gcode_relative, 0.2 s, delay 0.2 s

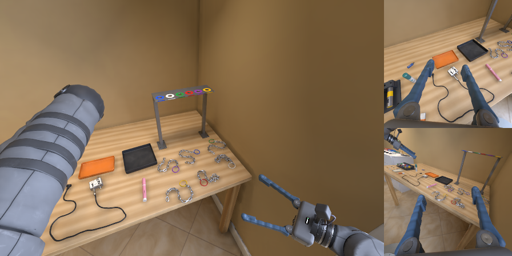R 431 -121 218, 45 88 -13, 86 -39 33, 124. L 381 579 232, 84 14 -52, 4 -98 -20, 75. Camera 106 17 702, 79 16 -59, 20 -98 0

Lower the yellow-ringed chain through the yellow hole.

T1 G91 G1 X0.1 Y-0.1 Z0.0
T2 G91 G1 X14.8 Y7.2 Z-7.9 A19.6 B4.6 C-14.0 S74.9
